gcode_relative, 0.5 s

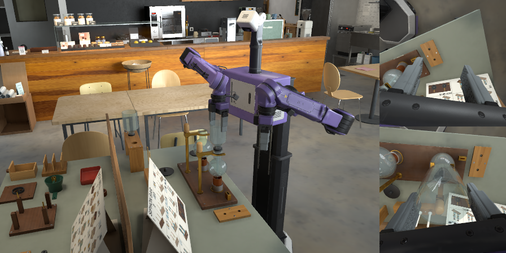R 367 120 361, 1 0 -100, 0 100 0, 81. L 359 420 384, 0 0 -100, 74 67 0, 66. Base. Camera 1216 1296 917, -48 -80 -36, -86 52 -2

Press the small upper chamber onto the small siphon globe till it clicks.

T1 G91 G1 X0.1 Y-0.5 Z-7.4 A0.0 B0.0 C0.0 S70.7
